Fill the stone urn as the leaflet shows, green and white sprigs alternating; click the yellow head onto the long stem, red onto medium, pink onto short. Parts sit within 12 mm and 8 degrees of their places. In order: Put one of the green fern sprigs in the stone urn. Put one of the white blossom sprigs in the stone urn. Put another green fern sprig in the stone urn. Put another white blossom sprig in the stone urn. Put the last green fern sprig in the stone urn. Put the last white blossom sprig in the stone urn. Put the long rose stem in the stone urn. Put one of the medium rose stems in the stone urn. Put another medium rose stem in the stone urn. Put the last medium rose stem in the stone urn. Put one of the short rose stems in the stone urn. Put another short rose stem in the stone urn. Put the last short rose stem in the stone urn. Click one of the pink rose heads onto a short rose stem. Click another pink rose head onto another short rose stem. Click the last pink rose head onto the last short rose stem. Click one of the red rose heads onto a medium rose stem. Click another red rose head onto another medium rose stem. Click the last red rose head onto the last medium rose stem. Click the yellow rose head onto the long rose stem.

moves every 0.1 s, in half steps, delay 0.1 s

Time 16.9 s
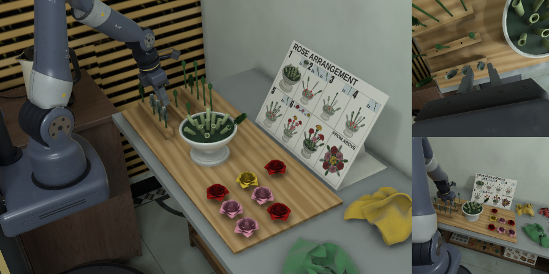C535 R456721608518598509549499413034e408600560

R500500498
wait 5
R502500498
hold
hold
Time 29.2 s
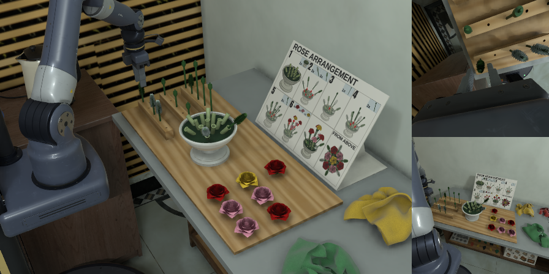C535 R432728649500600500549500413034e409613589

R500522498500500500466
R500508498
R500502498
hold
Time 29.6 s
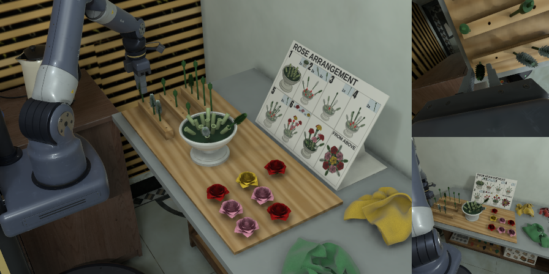C535 R433733649500600500549500413025e410616592

hold
hold
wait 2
R500472498
R500442498
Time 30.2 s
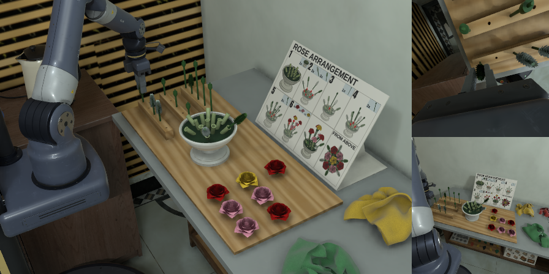C535 R433733649500600500549500413021e410616592

R498422496
R499416492
R503410480
R507404464
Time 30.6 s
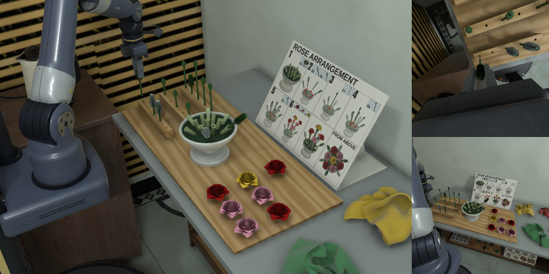C535 R432716648500600500549500413021e407610584

R514410447
R521422433
R526442420500500496500
R529458408503500492500
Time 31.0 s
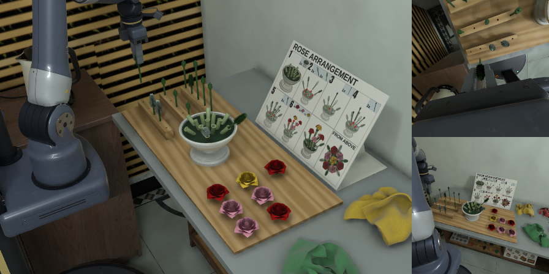C535 R435699638500600501549500413021e404602569

R527474400507500486500
R523484399509500481500
R520490395512500477500
R520494397512500475500
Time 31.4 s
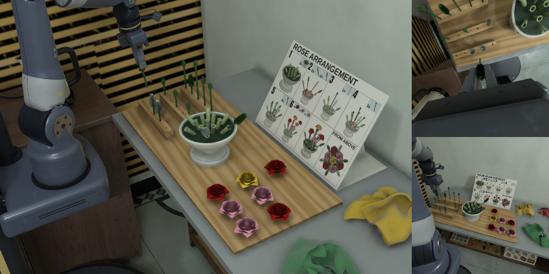C535 R441693618510599506549500413021e396596549

R520498397512500475500
R520500397514500473500
R519500399514500473500
R522500397514500473500
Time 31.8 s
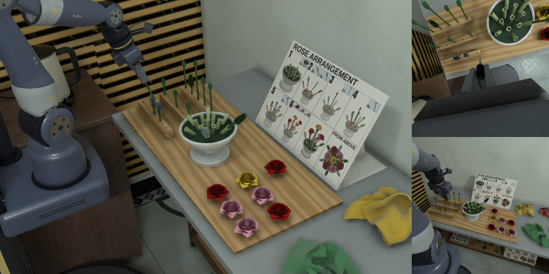C535 R446692592531593518549500413021e381596529

R526504398512502475500
R529508404512500475500
R536518426510500479500
R540526445507500482500
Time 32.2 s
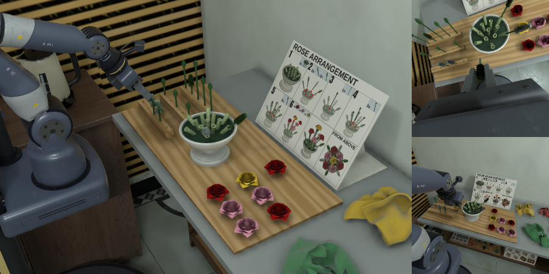C535 R451693571547584527549500413021e360601521

R541530461507500486500
R538532481507500488500
R531534494505500492500
R524528500502500494500
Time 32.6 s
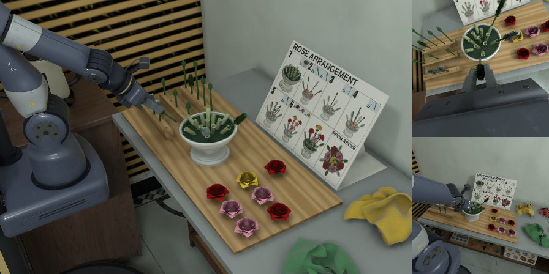C535 R459700565555577531549500413021e364598532

R516520503
R510514503
R506508502
hold
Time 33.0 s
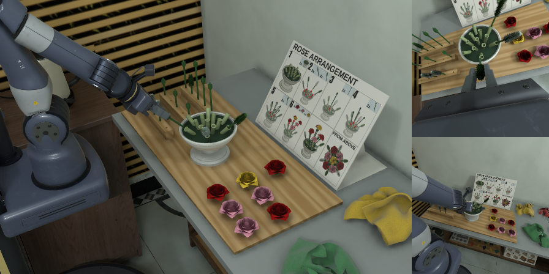C535 R462705565556576531549500413021e374596535

hold
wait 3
R502500502
hold
hold
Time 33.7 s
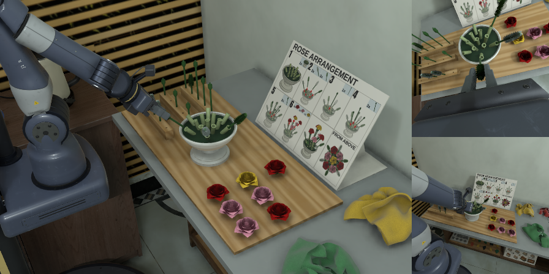C535 R462705565557576531549500413021e375596535

R500500500
hold
hold
R504504498500502500500
R508508497498502498500
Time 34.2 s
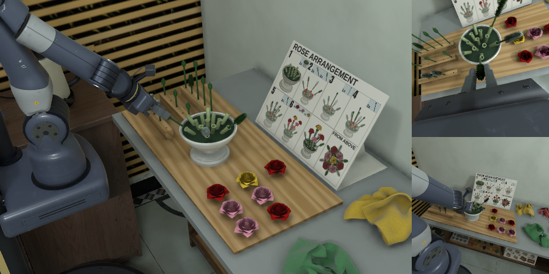C535 R462705565557576531549500413021e376596535

R514512501
R518518505500500498500
R519522509
R519522509
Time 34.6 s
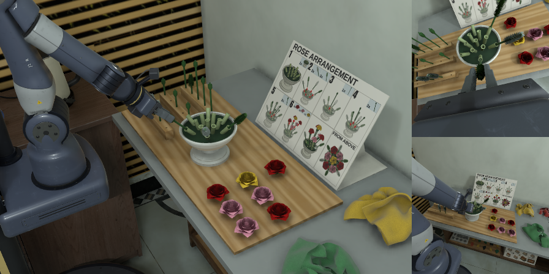C535 R465709566558576530548499412021e383595536

R516518507
R512512505500500498500
R506506500
hold
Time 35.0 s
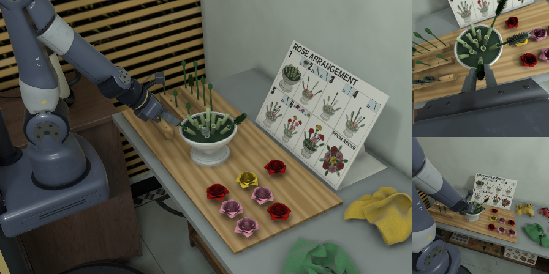C535 R468712567557576530548498412021e392595539

R504500500
hold
hold
R502500500500500500510
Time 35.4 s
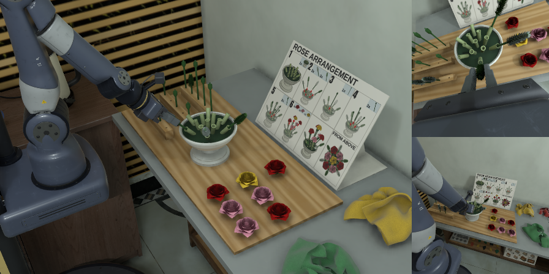C535 R468712567558576530548498412021e393595539

R502498500500500500507
hold
hold
hold
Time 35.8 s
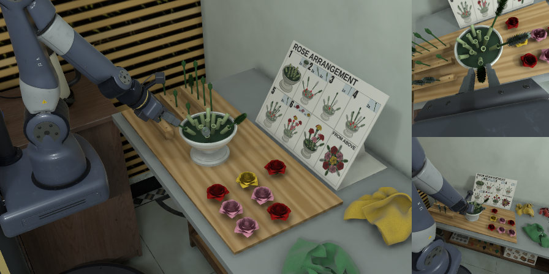C535 R468712568558576530548498412028e393595539

R488488493500500500506
R479478488
R475474486500500502500
R475472488500498502500
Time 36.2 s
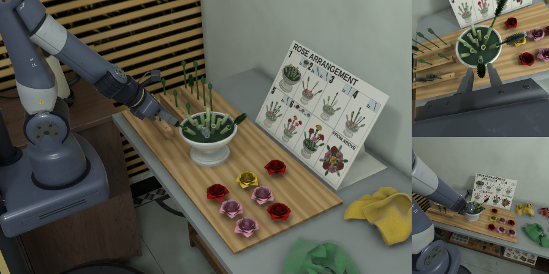C535 R465709566558576530548498412034e387595537

R471470490498496502500
R466470494498492502500
R466472494498490502500
R464476505496488504500
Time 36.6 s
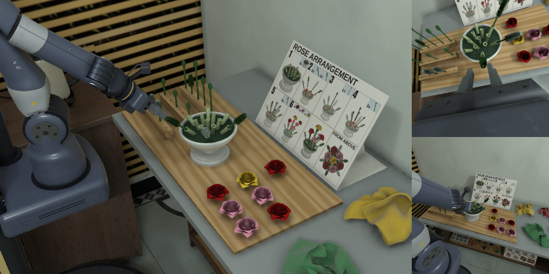C535 R460703565556576532552498414034e370597534

R459482533494480506500
R462492559494470506500
R475508572494466506500
R488520579494464506500
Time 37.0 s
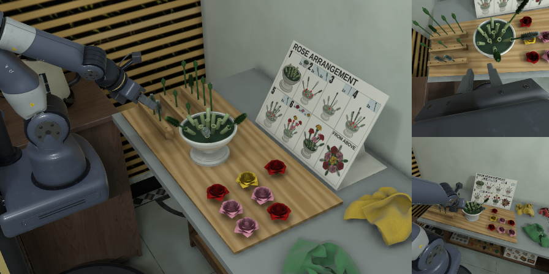C535 R451699573547579538567496426034e360600528

R496526578495464508500
R500526578496462506500
R500528576494462506500
R503528574494464506500
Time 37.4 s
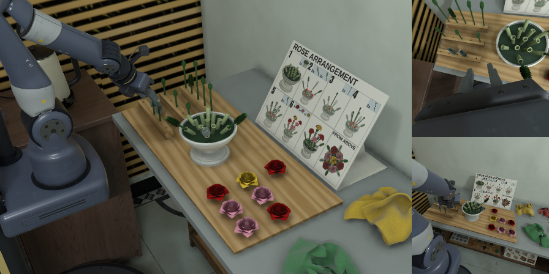C535 R450705590532583545585496447034e378596532

R503526574496464506500
R504528579496464506500
R504530581494464506500
R503532574496468506500
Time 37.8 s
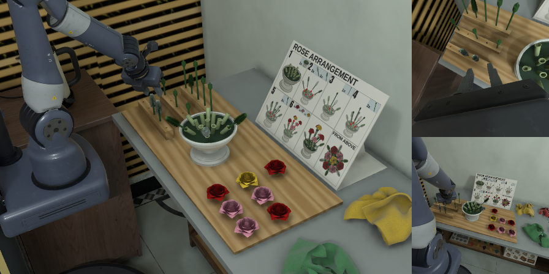C535 R450711607516587547596498471034e396595543

R502530560498476504500
R501526542498484502500
R501524520
R500520506500496500500
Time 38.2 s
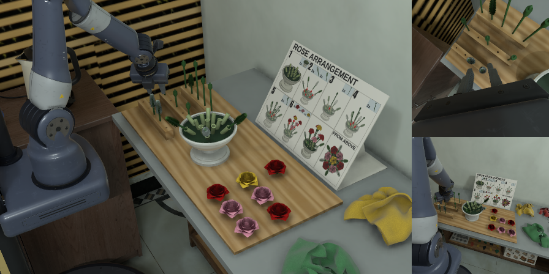C535 R450718619506589546599500487034e408598555

R500514500
R500510498
R500504498
hold
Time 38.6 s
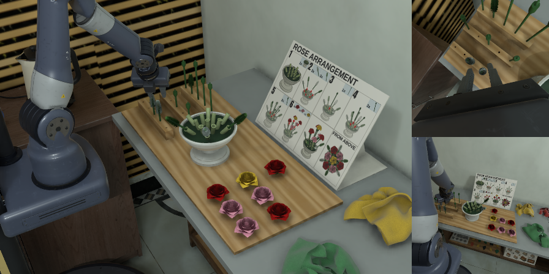C535 R450721619505589546599500488034e411600558

hold
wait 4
R498518498
R498536498
R500546500
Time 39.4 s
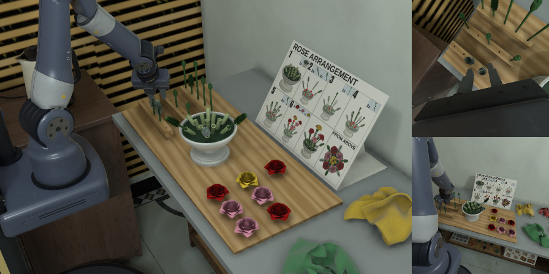C535 R450724619506589546599500488034e412600559

R500546500502500500500
R500536498
R500522498500500500466
R500510498
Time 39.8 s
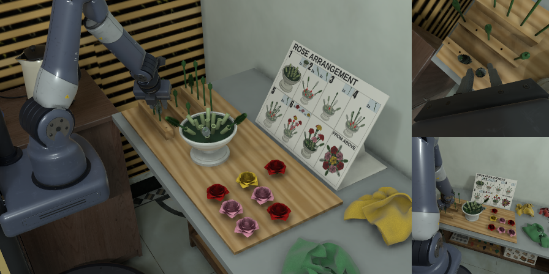C535 R450732619505588546599500488033e419604565

hold
R500500498
hold
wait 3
R498472498
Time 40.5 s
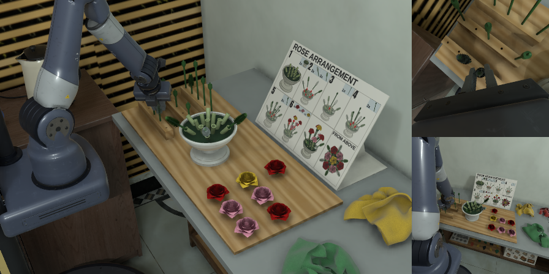C535 R450733619505588546599500488021e420605566

R498442498
R500422496498502502500
R506416496498504504500
R531416494493510508500
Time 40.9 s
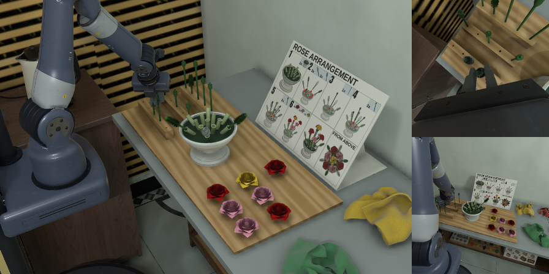C535 R450723619505589546599500488021e412600559

R559420488487516511500
R580432482481520515500
R590446481481524515500
R596456481481526517500
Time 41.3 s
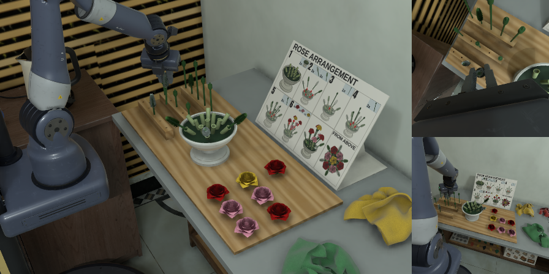C535 R461706617502592538597507477021e408598553

R600462481479526516500
R600470481479524516500
R600474479479526516500
R602480477481526517500
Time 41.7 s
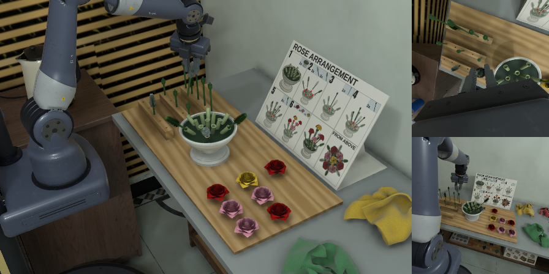C535 R480698614497597525591513460021e421603558

R602484475481524517500
R602492473481524517500
R598500471483522515500
R591514465485520515500
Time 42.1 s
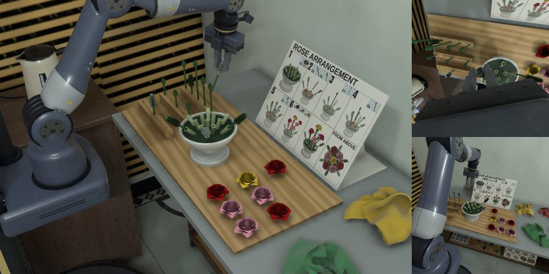C535 R506694608486599510578517439021e441616564

R575530459485518513500
R545540463489514509500
R512542471494510506500
R493532481496506502500
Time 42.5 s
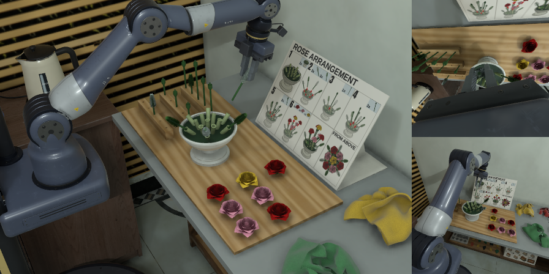C535 R522700600476597502566517427021e458634567

R489522489
R490514493
R492508495500500500500
hold
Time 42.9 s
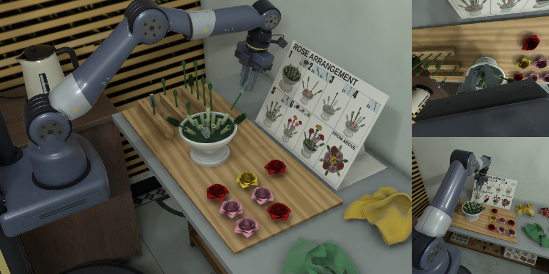C535 R521705597476597500564516425021e458633566

hold
hold
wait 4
R494506500
R492512499
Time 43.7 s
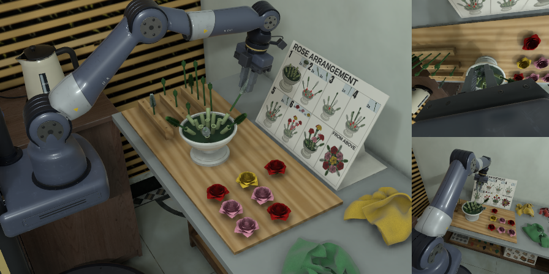C535 R520706597475597500564516425021e457633566

R488516495
R485520491
R481522489
R481522489
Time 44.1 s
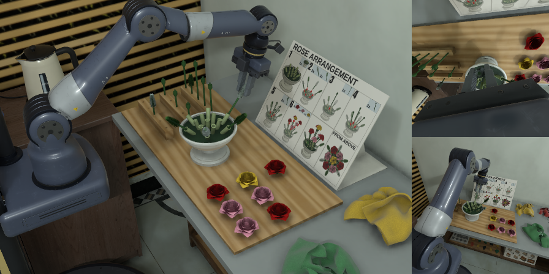C535 R518710597475597500564517425021e456631565

R485516491
R490510493
R496504498
R496500498
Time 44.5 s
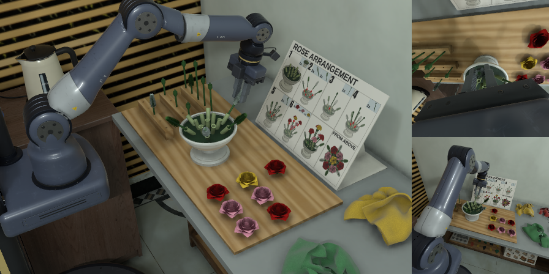C535 R515714595475597500564517425021e455629564

hold
hold
R500498498500500500510
R500498500500500500507
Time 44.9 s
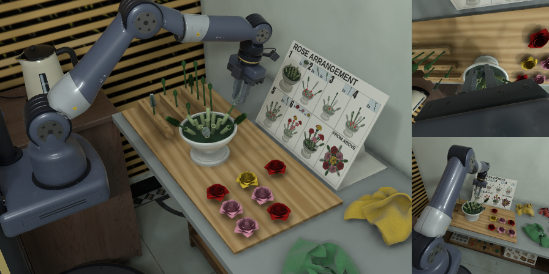C535 R515714595476597500564516425021e455629564

hold
hold
hold
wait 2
R516476507500500500506
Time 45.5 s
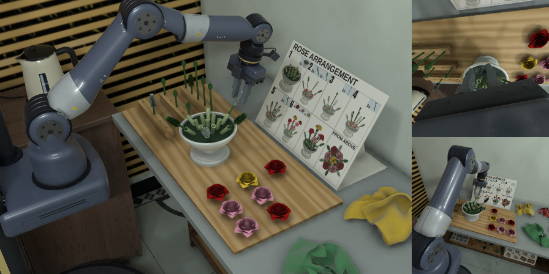C535 R515714595476597500564516425028e455629565

R531454518
R532452534500500498500
R518458549502502494500
R491472572505506488500
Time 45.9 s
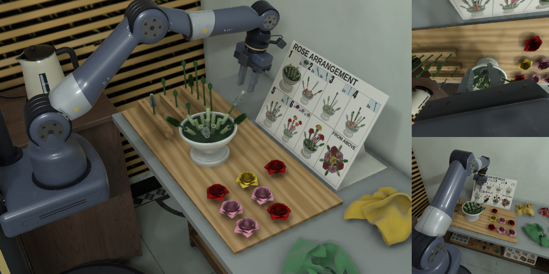C535 R521706601477597500564516425034e458633567

R467484590507508480500
R453490597510510473500
R449492594512510469500
R447490592514510469500
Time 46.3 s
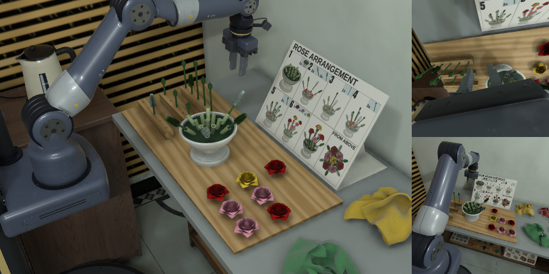C535 R514702621493599507561510422034e449627573

R447488590514512469500
R445488590514512467500
R443488590514512467500
R440488586512512471500
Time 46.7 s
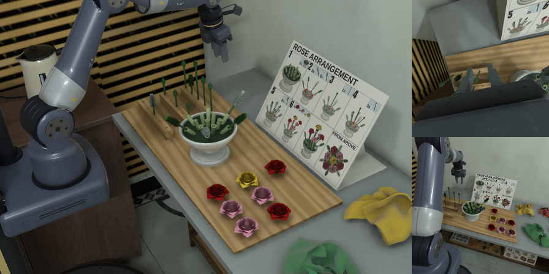C535 R504701639515598516557504418034e434617577

R438494584512510473500
R432506577512508477500
R429522565507508482500
R435550537505504488500
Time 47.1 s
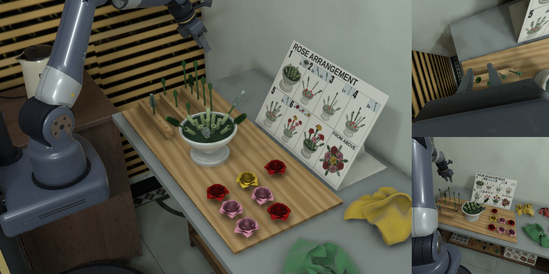C535 R488701659538590522550500413034e422613582

R447572510
R463570491
R479554484
R489538485
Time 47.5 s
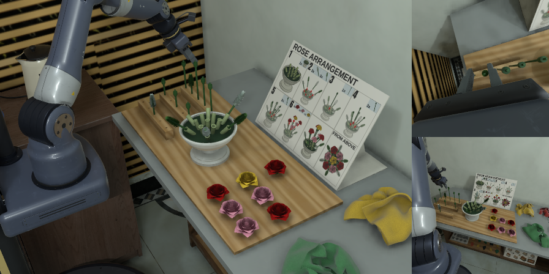C535 R477715662541588523549500413034e418615587

R495526490
R498516494
R500510496
hold
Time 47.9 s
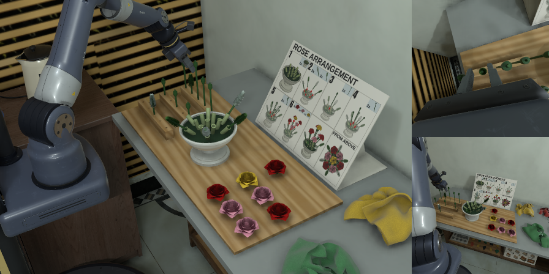C535 R476720660541588523549500413034e418616589

R500500498
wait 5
R500498496
hold
R500496496
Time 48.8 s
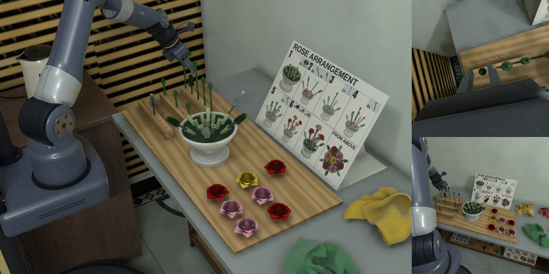C535 R476721660541588523549500413034e419617589

hold
hold
R498518498
R498536500
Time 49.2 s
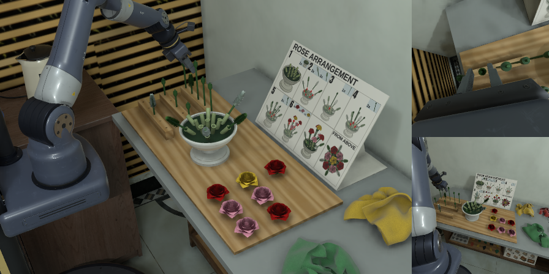C535 R477721660541588523549500413034e419616589

R498546500
R498546498
R498536498
R500520498500500500466
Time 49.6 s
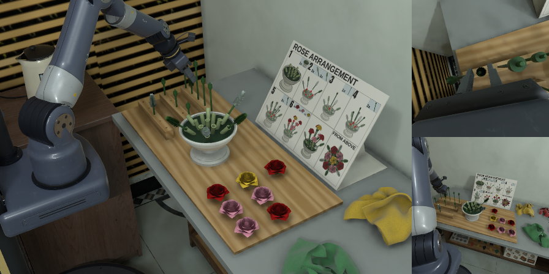C535 R476731660541588523549500413034e421620593

R500510496
hold
hold
hold
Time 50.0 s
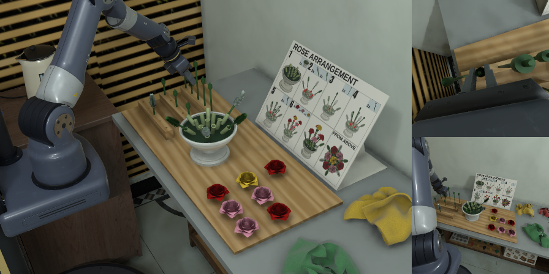C535 R476733660541588523549500413021e422622594

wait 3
R498470498
R498440498
R498418498
R494412498496500502500
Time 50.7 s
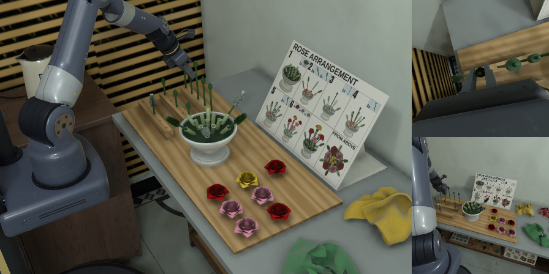C535 R476725660541588523549500413021e420619591

R482404497488500501500
R471400488480500501500
R469418458472502500500
R474442424466502499500
